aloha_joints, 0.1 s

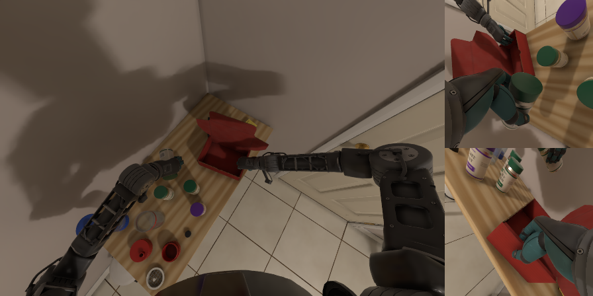R joints 72 43 -128 97 34 -7 20, 422 -139 885, 14 -3 -99, 25 97 1, 4, tips 17 37 124, 21 57 125, 4 55 125, -12 52 121. L joints -6 42 -20 132 29 -72 -53, 415 226 1054, 47 39 -79, -19 92 34, 55, tips 15 -12 124, 21 -81 125, 4 -83 125, -13 -80 122. Torso joints 643. Base. Camera 217 -4 1702, 38 -3 -93, -7 -100 0
[-0.105, 0.742, -0.346, 2.302, 0.515, -1.261, -0.927, 0.57, 0.015, -0.012, 0.124, 0.021, -0.081, 0.125, 0.004, -0.083, 0.125, -0.013, -0.080, 0.122, 1.262, 0.743, -2.236, 1.687, 0.597, -0.119, 0.348, 0.04, 0.017, 0.037, 0.124, 0.021, 0.057, 0.125, 0.004, 0.055, 0.125, -0.012, 0.052, 0.121, 0.643, 0.000, 0.000, 0.000]

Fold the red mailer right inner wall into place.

[-0.106, 0.742, -0.345, 2.304, 0.516, -1.262, -0.927, 0.42, 0.016, -0.033, 0.121, 0.020, -0.069, 0.124, 0.004, -0.076, 0.124, -0.012, -0.076, 0.121, 1.452, 0.558, -2.514, 1.561, 0.693, 0.124, 0.351, 0.00, 0.014, 0.057, 0.116, 0.020, 0.044, 0.120, 0.004, 0.049, 0.122, -0.012, 0.052, 0.121, 0.643, 0.000, 0.000, 0.000]
